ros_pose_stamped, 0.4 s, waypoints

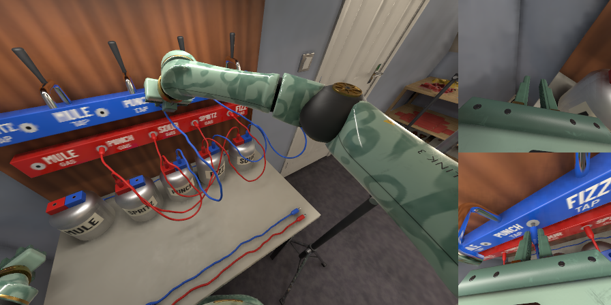R 601 207 391, 61 56 -57, 44 -83 -34, 14. L 251 600 105, 48 76 -44, 85 -53 2, 20. Base. Camera 135 -2 615, 72 -1 -69, -2 -100 0
right_pose: {position: {x: 0.6010, y: 0.2069, z: 0.3906}, orientation: {x: -0.874, y: -0.140, z: -0.389, w: 0.256}}
right_gripper: {position: 0.0144}
left_pose: {position: {x: 0.2512, y: 0.6004, z: 0.1047}, orientation: {x: -0.739, y: -0.414, z: -0.467, w: 0.252}}
left_gripper: {position: 0.0203}
base: {forward: 0.0000, left: 0.0000, turn_left: 0.000}

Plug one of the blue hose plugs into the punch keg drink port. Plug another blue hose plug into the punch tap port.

right_pose: {position: {x: 0.6044, y: 0.2090, z: 0.3910}, orientation: {x: -0.873, y: -0.139, z: -0.391, w: 0.257}}
right_gripper: {position: 0.0000}
left_pose: {position: {x: 0.2517, y: 0.6009, z: 0.1043}, orientation: {x: -0.740, y: -0.415, z: -0.466, w: 0.251}}
